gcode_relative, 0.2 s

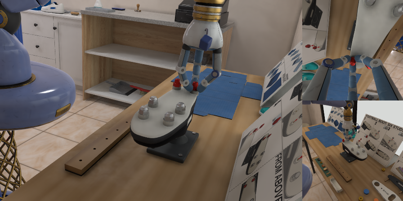R 569 96 150, -1 0 -100, -97 24 1, 12, tips 0 -14 147, 12 7 147, -12 7 146. Base. Camera 703 -518 356, -34 86 -38, 91 40 8

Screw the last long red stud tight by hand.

G91 G1 X0.0 Y0.0 Z0.0 A0.0 B0.0 C0.0 S17.0
M100 (thumb) 0.0 -8.8 2.9
M100 (index) 9.1 5.2 3.8
M100 (middle) -9.0 6.6 4.3
